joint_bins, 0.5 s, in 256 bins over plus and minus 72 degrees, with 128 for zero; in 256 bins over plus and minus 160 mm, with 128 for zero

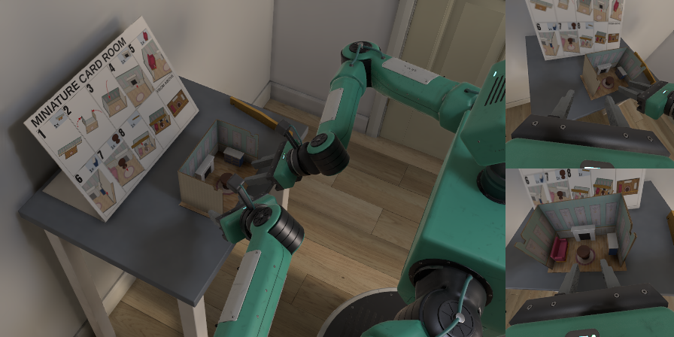R joints 73 29 -83 131 -154 97 85, 533 -38 63, 77 11 -62, 13 -99 0, 41. L joints 106 59 -98 141 -127 58 66, 507 136 158, 67 -40 -62, -50 -86 2, 60. Torso joints 485. Base. Camera 184 718 1103, 27 -57 -78, -90 -44 2

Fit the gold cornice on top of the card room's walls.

129 154 131 140 134 128 133 94 128 128 128 128 129 128 128 139 127 128 128 128
